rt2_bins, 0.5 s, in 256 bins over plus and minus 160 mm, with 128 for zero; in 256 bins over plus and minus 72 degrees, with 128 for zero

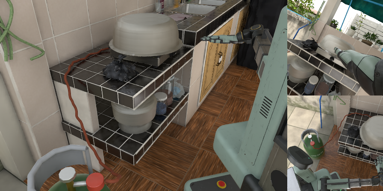R 659 -57 824, 19 47 -86, 56 67 49, 27, tips 55 104 74, 27 141 100, 4 150 106, -18 145 97. Camera -455 615 1305, 83 -19 -53, -23 -97 -1

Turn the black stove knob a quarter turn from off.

0 128 128 128 128 128 127 182 128 128 128 128 128 128 128 128 128 128 128 128
